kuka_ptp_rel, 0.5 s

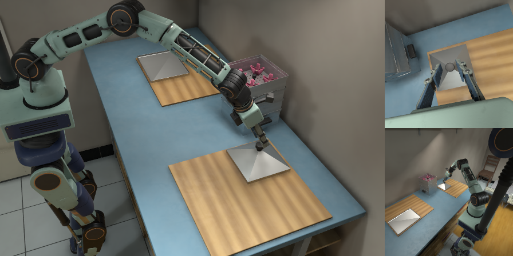R joints 28 58 -13 64 40 41 -60, 680 -363 979, 45 0 -89, 0 -100 0, 43. Torso joints 445. Base. Camera 118 -1148 1822, 28 71 -65, 93 -37 0

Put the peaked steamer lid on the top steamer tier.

PTP_REL {A1 -0.60, A2 1.40, A3 -1.35, A4 -0.12, A5 2.70, A6 -0.26, A7 -2.36}
